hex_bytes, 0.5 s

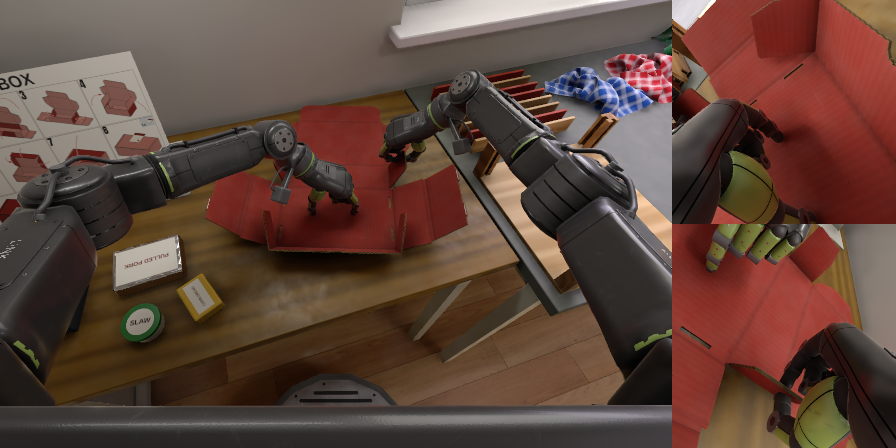R 145 567 540, 1 99 13, -100 0 6, 0, tips 18 35 106, 19 52 108, 7 44 70, -10 40 62, -21 39 56. L -3 592 415, 1 100 1, -100 1 1, 52, tips 15 1 125, 15 -90 125, 6 -43 73, -10 -40 64, -21 -39 59. Base. Head 0 57. Camera 1409, 0 84 54, 100 0 0

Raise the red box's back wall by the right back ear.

8958E37607EB792806FFF8008008007FF7F07F98028037C980380B7CE7F97FD7EE8008008008008008006DE800800800800800800800800800800800800800800800800800800800800
